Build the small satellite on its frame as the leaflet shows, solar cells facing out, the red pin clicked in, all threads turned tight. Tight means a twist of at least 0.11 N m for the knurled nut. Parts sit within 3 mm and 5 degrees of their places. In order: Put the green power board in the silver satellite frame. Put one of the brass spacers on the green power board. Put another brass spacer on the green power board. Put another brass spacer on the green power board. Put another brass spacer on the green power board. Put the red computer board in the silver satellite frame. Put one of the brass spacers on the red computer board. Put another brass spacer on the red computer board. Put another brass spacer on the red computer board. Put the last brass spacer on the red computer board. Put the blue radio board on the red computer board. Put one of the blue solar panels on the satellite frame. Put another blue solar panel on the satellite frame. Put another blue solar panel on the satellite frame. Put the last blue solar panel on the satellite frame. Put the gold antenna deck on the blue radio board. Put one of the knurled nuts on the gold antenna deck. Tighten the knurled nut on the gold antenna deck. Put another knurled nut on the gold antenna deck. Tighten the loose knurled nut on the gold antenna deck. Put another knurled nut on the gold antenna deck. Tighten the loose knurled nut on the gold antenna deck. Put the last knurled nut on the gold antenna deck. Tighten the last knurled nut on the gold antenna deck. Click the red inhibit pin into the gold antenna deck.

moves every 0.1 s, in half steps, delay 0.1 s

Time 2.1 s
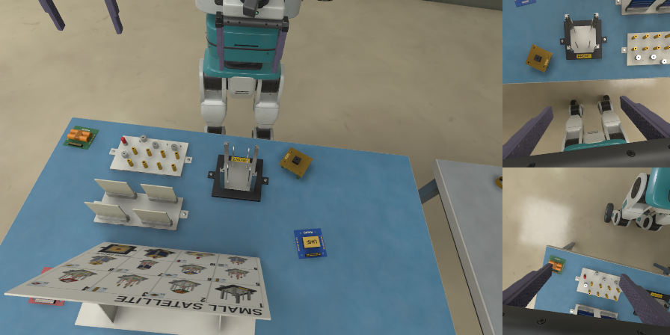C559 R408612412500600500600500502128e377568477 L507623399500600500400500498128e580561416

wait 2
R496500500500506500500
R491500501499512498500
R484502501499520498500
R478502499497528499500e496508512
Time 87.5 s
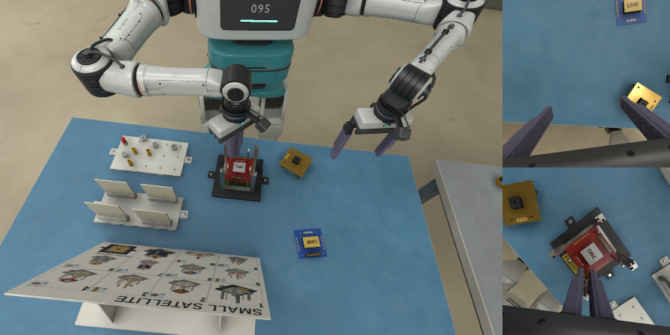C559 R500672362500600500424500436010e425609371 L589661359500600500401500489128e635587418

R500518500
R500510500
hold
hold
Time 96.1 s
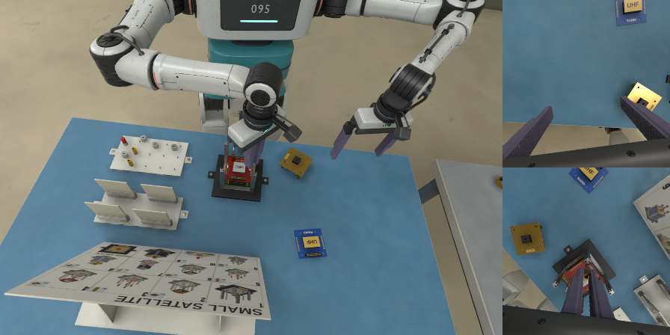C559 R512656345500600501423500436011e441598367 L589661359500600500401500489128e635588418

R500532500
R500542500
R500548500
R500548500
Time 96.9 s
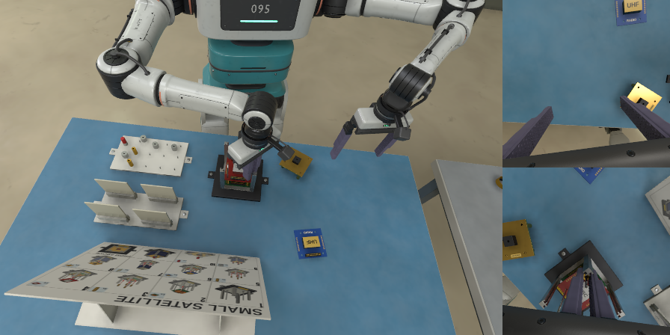C559 R512673345500600500423500436011e440606367 L589661359500600500401500489128e635588418

R500510500
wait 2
R500500500500500500510
R500500500500500500505
hold
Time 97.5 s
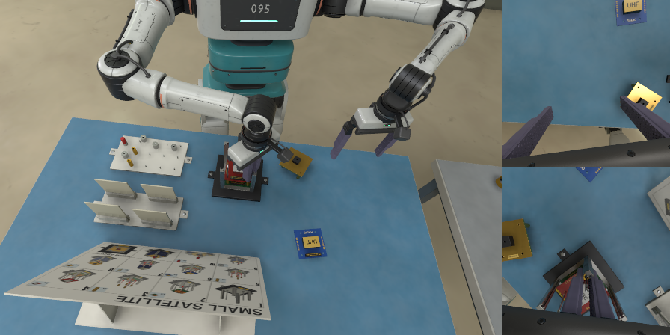C559 R512674345500600500423500436011e440606367 L589661359500600500401500489128e635588418

hold
hold
hold
hold
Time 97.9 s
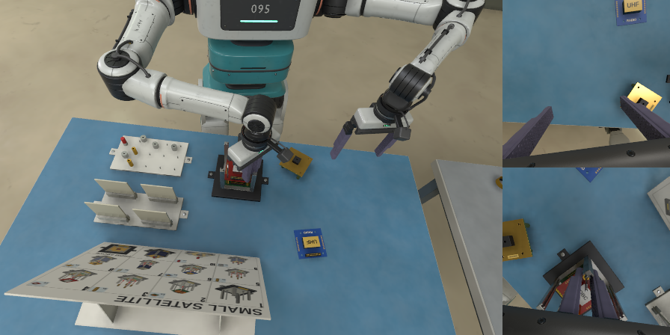C559 R512674345500600500423500436016e440606367 L589661359500600500401500489128e635588418

hold
R500480500
R500458500
R500432500
R496416500
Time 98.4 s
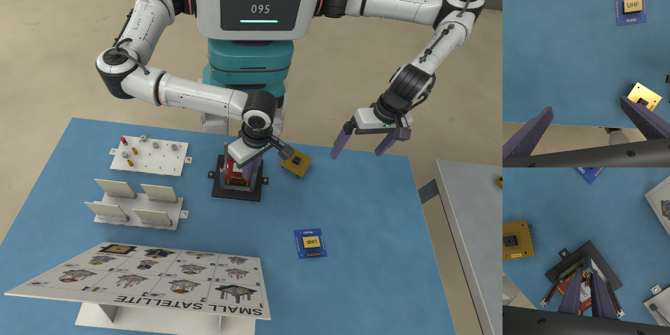C559 R512668345500600500423500436016e440602367 L589661359500600500401500489128e635588418

R474424504500508500500
R449448509500518500508
R423476513500520500500
R408494515500520500500
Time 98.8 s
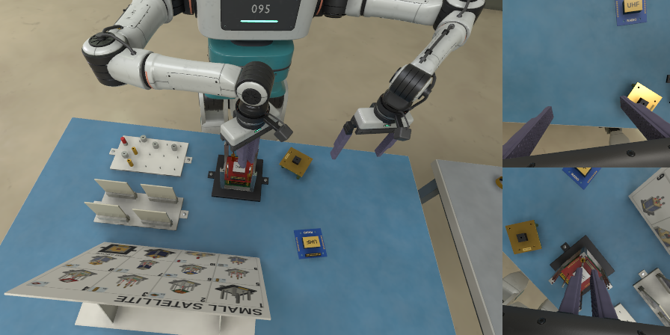C559 R504654346500600500418500443016e430597369 L589661359500600500401500489128e635588418

R402508517503520501500
R400514518503520501500
R402518517501518502500
R404520516501518502500
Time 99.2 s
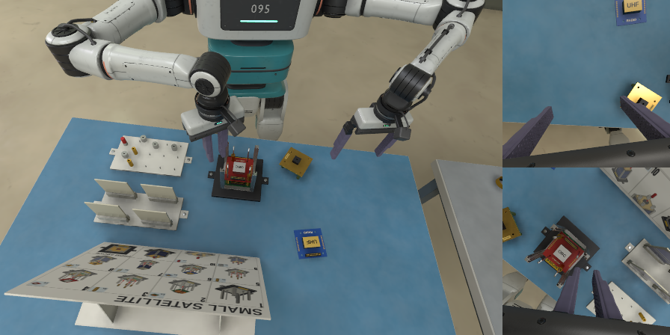C559 R483655350501600500410500455024e410599378 L589661359500600500401500489128e635588418

R404522516501518502500
R404524516500518500500
R405526518500516500500
R405528518501516502500
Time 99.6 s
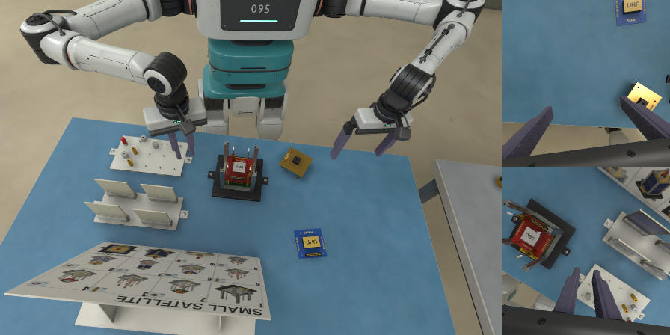C559 R462661354501600500405501468024e393602391 L589661359500600500401500489128e635588418

R404530516501518502500
R405532515501518502500
R406534517500518500500
R408536515500518500500
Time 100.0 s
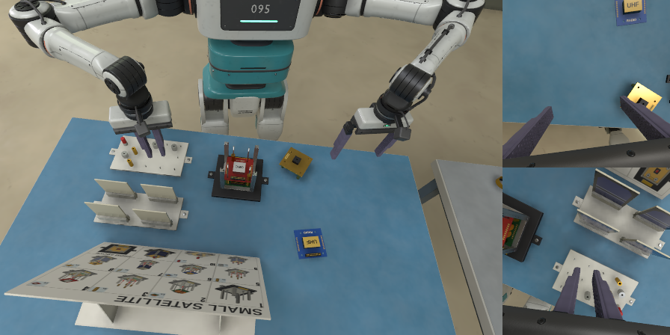C559 R441667357500600500402500481024e382604408 L589661359500600500401500489128e635588418

R413538515501518502500
R423538513501518502500
R447534510500516500500
R470526505498512501500
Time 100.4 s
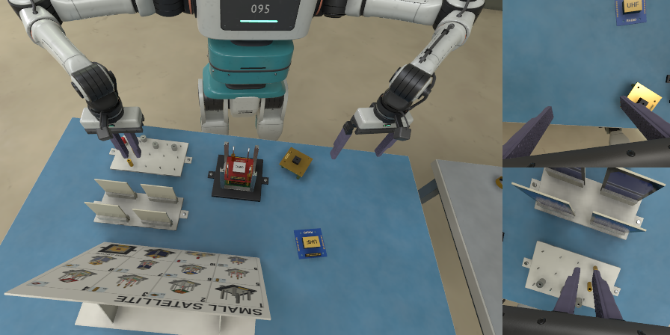C559 R423676361501600500400501494024e377604421 L589661359500600500401500489128e635588418

R487514501
hold
hold
hold
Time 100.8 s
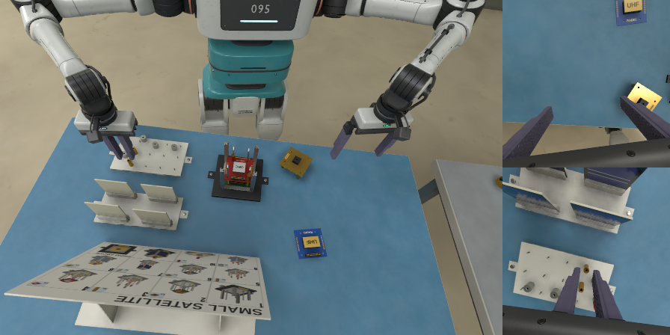C559 R421678361500600500400500498024e376604422 L589661359500600500401500489128e635588418

hold
hold
R502498499
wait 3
R500512500
